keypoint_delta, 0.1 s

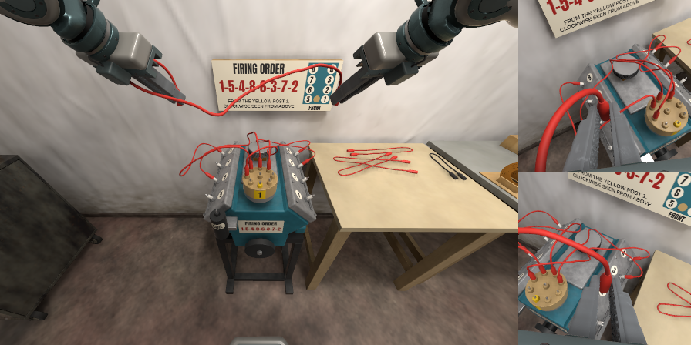R 202 142 460, -25 71 66, 94 0 35, 14. L -209 142 459, 24 71 66, 94 0 -34, 14. Base. Head 0 40. Camera 572, 0 65 76, 100 0 0

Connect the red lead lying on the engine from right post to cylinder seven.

R480531503497498497468498491 L492518527472508502497509489 B500500500 E500500
